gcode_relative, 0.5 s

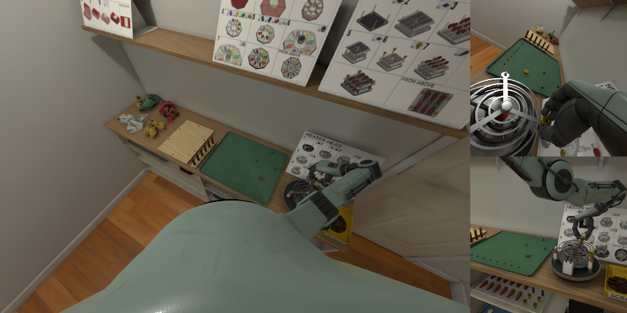R 447 -497 1010, 0 0 -100, 79 61 0, 21, tips 19 34 149, 31 74 150, 8 75 150, -14 49 80. Base. Camera 102 -8 1807, 56 -5 -83, -10 -100 0

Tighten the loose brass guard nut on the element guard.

G91 G1 X-0.2 Y0.3 Z-0.7 A0.0 B0.3 C-35.3 S2.0
M100 (thumb) 2.0 15.1 -4.0
M100 (index) -1.0 -3.5 -1.5
M100 (middle) 0.0 -8.6 -3.0
M100 (ring) 0.0 -0.1 -5.0
